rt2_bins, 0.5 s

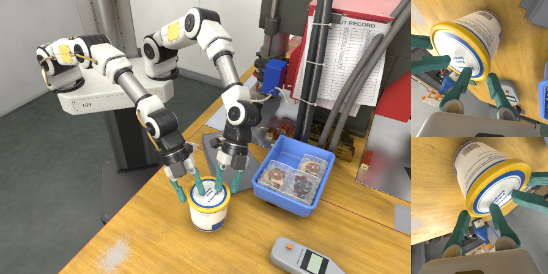R 637 171 121, 55 25 -80, 5 94 33, 35. L 640 265 123, 45 -32 -83, 4 94 -34, 27. Camera 1123 88 737, -73 18 -65, 24 97 0

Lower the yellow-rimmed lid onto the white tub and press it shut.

0 128 125 127 126 129 127 137 128 132 128 130 128 129 130
